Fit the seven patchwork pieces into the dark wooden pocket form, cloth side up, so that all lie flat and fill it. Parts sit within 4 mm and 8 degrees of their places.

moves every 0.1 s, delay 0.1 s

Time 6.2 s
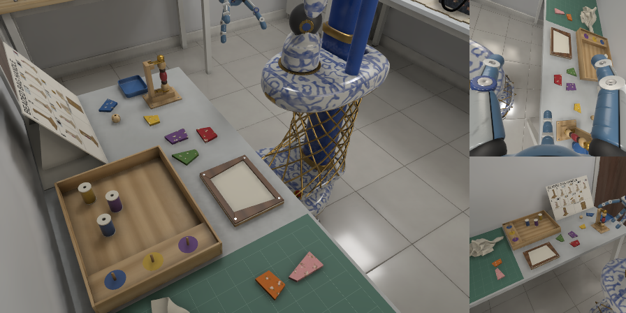C545 R503628525516565426402502481142t500418647i571541647m429541647e564552558

hold
R500497500
R500491500e500491500
R500483500e500482500
R500476500e501478500
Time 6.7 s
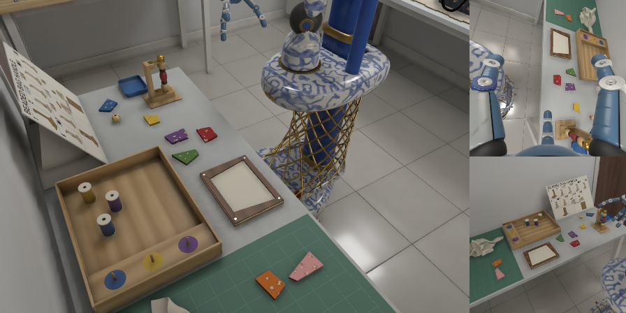C545 R503624525516565426402502481142t500418647i571541647m429541647e565549558

R500473500e502479500
R500476500e501479500
R500479500e500479500
R500480500e499479500
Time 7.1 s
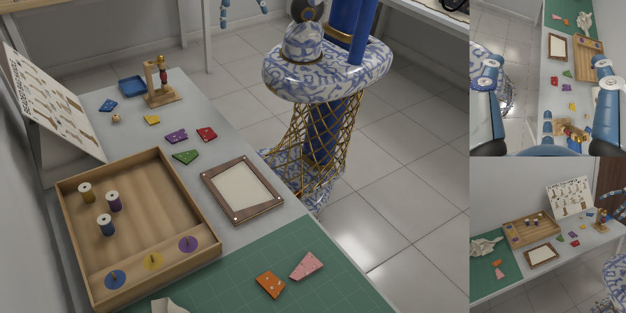C545 R503614525516565426402502481142t500418647i571541647m429541647e565540558

R500483500e498479500
R500490500e496483500
hold
hold
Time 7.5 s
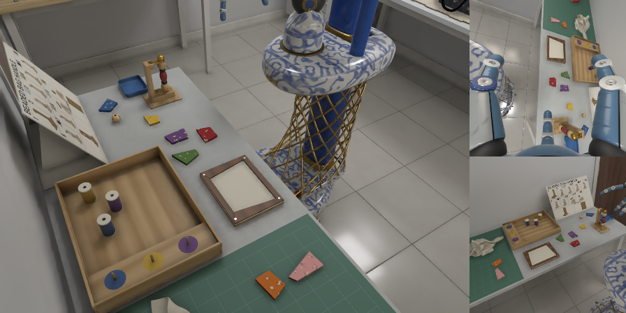C545 R503609525516565426402502481142t500418647i571541647m429541647e564533558

hold
hold
hold
B502500503
B508499511
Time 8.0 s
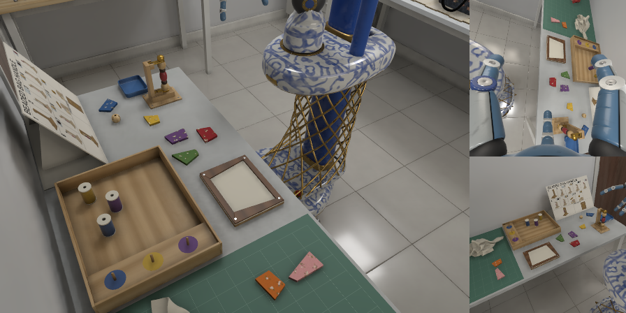C545 R503609524516565426402502481142t500418647i571541647m429541647e564533558

B515497521
B522496532
B529496541
B535495549
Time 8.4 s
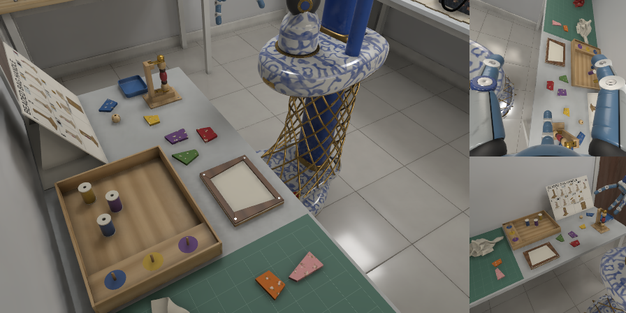C545 R499609514522565428404502472142t500418647i571541647m429541647e557533553

B539494556
B544494562
B547494567
B549494570
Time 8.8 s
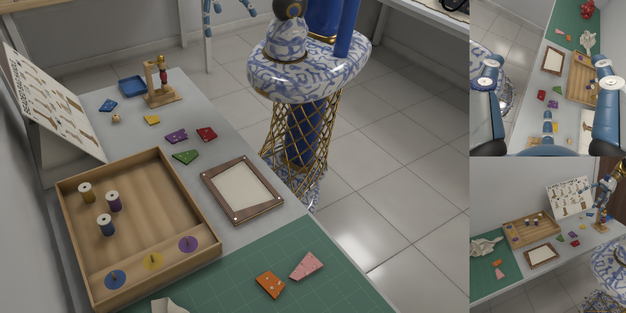C545 R493609493535565433410502456142t500418647i571541647m429541647e544533542

B550494571
B550494570
B548494568
B546494565
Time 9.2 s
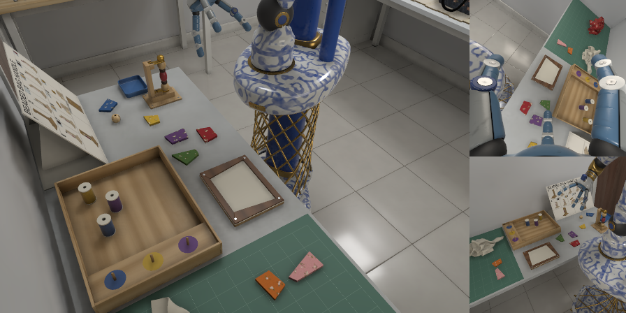C545 R492609467548565442421502438142t500418647i571541647m429541647e531533525

B542494560
B537495552
B531496544
B526496536
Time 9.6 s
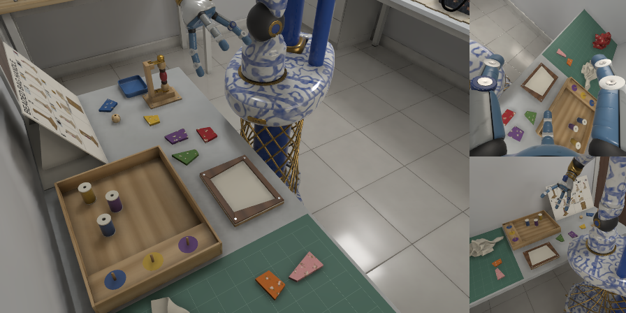C545 R494609448557565450432502427142t500418647i571541647m429541647e524533511

B519497526
B511498516
hold
hold
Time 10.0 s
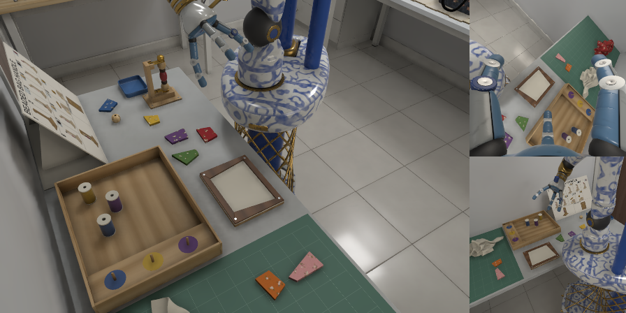C545 R496609441559565453436502423142t500418647i571541647m429541647e522533506

hold
hold
R500504493502499504500t500504500i497498500m503498500
R499509487504499509500t500509500i492495500m508495500
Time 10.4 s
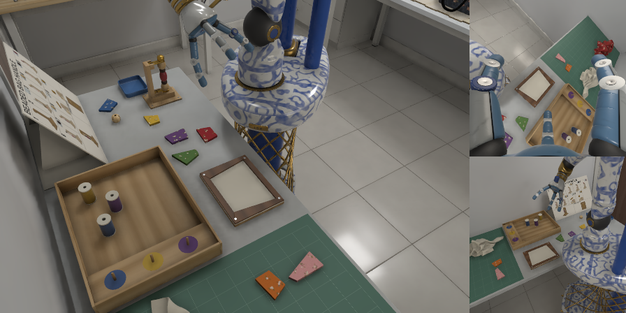C545 R496609441559566453436502423142t500418647i571541647m429541647e522533507

R498514478508499516500t500512500i490494500m510494500
R498518472511499523500t500510500i491495500m509495500
R499522466511500530500t500507500i491495500m509495500
R500526461507501533500t500505500i491495500m509495500
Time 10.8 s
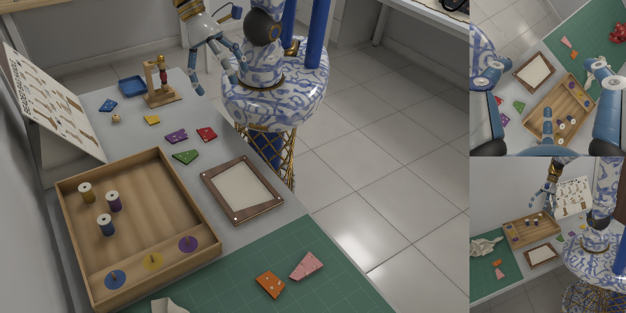C545 R494618430535587466438494421118t500433647i558533647m442533647e523533506

R501529456500501533500t500505500i491495500m509495500
R501532453493501531500t500506500i491495500m509495500
R502534454485501525500t500507500i491495500m509495500
R504532457481500519500t500508500i491495500m509495500
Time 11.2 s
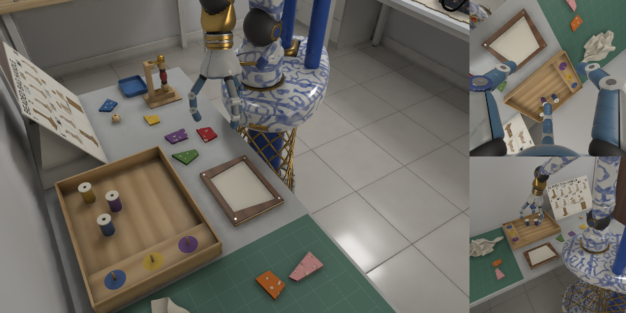C545 R493632410496591459446464424096t500440647i547527647m453527647e521533500

R504523471485499512500t500508500i490494500m510494500
R505513484491499505500t500508500i490494500m510494500
R503507492495499502500t500508500i491495500m509495500
R502507493496499501500t500508500i495497500m505497500
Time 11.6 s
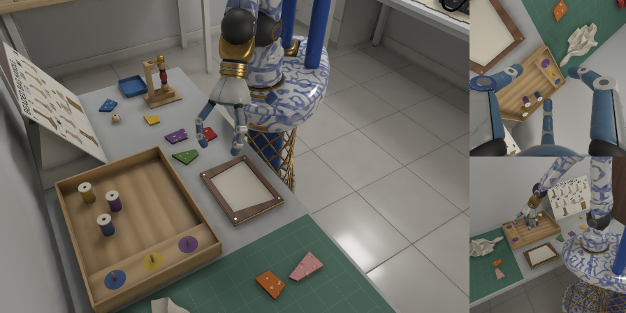C545 R494639401487584447452447430072t500450647i536521647m464521647e517534494

R501508493496499501500t500511500
R502507493496499501500t500503499i494497498m506497498
R502507493496499501500t500512497i483490494m517490494
R502508493496499501500t500504500i501500500m499500500e505502487
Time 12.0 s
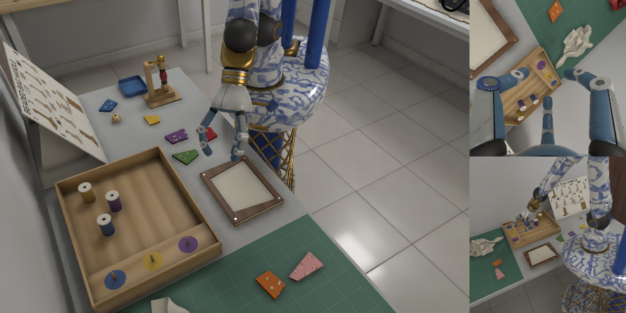C545 R495642398487580442454443432054t500459646i528516645m472516645e515534490

R502508493497499502500t500508499i496498499m504497499e510502486
R503507493497499502500t500498501i509505502m491505502e511503486
R502507491496499502500e510504485
R504518480494498501500t500497501e510509466
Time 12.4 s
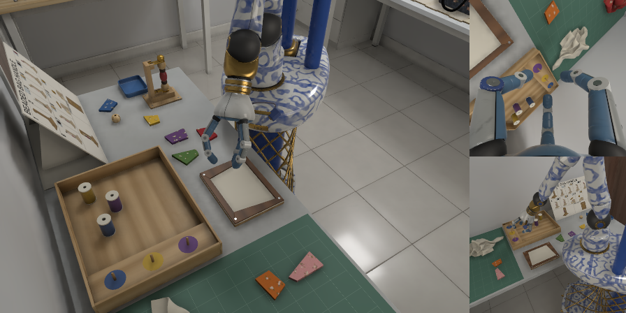C545 R496645395486578438455440434052t500464646i529517645m471516645e518535486

R510531467493496501500
R515538459495495501500i501501501m499501501
R518538458498494500500
R520536459504494497500
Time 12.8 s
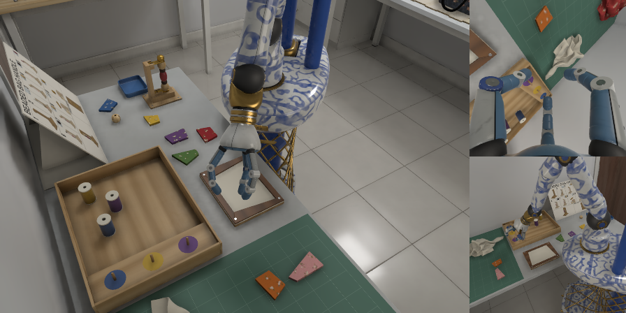C545 R502659378490573432461435435060t500462647i533519647m467519647e523545461

R522537459510494495500
R525537460519494495500
R525535460526494496500
R522528461529495498500
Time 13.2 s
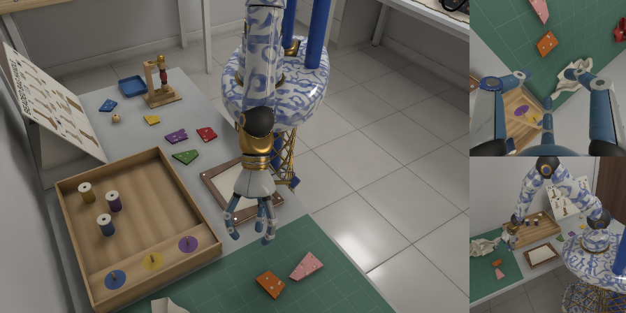C545 R512676362499588453464456418060t500462647i533519647m467519647e510559443

R520524464531495499500
R519521471529496500500
R516518479524497501500
R512512485516498501500
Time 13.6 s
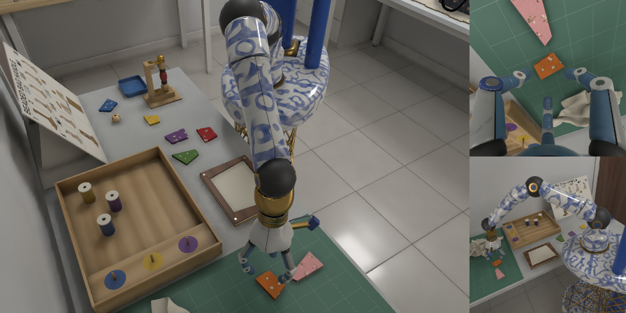C545 R520685350500600493469493405060t500462647i533519647m467519647e506587426

R507508490508498501500
R503504495
hold
hold
